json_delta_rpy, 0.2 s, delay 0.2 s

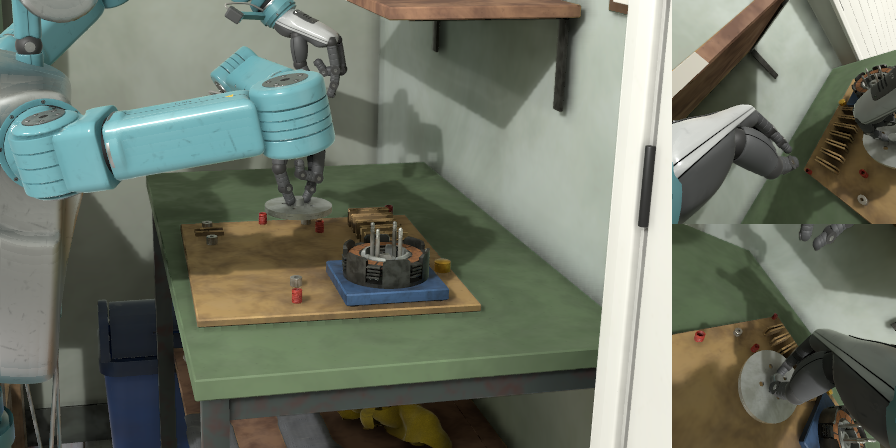R 527 -87 96, 0 1 -100, 99 10 0, 4, tips 15 33 124, 15 61 125, 6 44 65. L 622 26 236, 13 -12 -98, -74 65 -18, 1, tips 16 -35 124, 16 -59 125, 7 -43 74. Base. Camera -153 -1614 561, 42 86 -29, 90 -44 1

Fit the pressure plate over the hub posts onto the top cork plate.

{"right": {"position": {"x": 7.9, "y": -42.8, "z": 12.0}, "rotation": {"roll": -0.3, "pitch": 0.2, "yaw": -4.4}, "grip": 0.00, "middle": {"middle_x": 0.1, "middle_y": 1.1, "middle_z": -0.4}}}
